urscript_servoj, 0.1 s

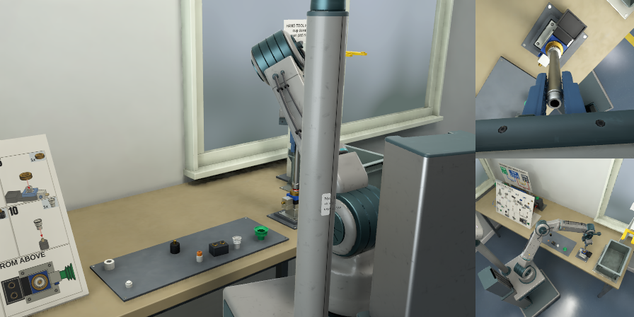R joints -16 42 -51 80 33 74 170, 617 -146 218, 0 -1 -100, -46 -89 1, 17. Torso joints 499. Base. Camera -665 463 610, 91 -30 -29, -31 -95 1
servoj([-0.2772, 0.7360, -0.8920, 1.3882, 0.5691, 1.2871, 2.9740])
rq_move(216)
set_torso([0.499])
set_base([0.000, 0.000, 0.0000])

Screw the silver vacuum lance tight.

servoj([-0.2761, 0.7361, -0.8890, 1.3895, 0.5680, 1.2843, 2.9660])
rq_move(181)
set_base([0.000, 0.000, 0.0001])
